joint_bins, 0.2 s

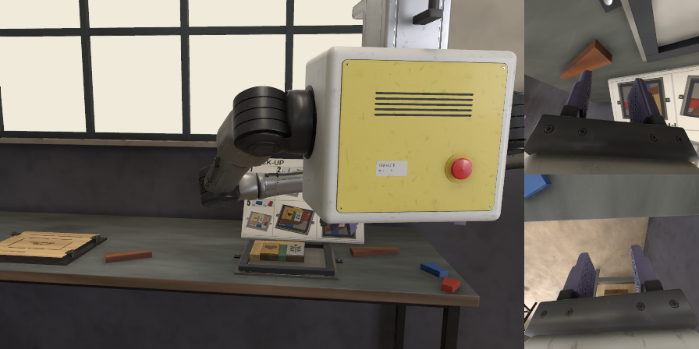R joints 72 73 -89 110 -96 73 -49, 440 -394 974, 1 10 -99, 100 -6 0, 49. L joints 61 17 -83 105 46 -75 38, 469 -59 946, 29 -31 -90, 75 66 1, 49. Torso joints 411. Base. Camera -685 307 1288, 98 -10 -15, -10 -100 1

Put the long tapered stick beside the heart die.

128 128 128 128 128 128 128 133 124 124 137 120 141 135 180 134 128 128 128 128
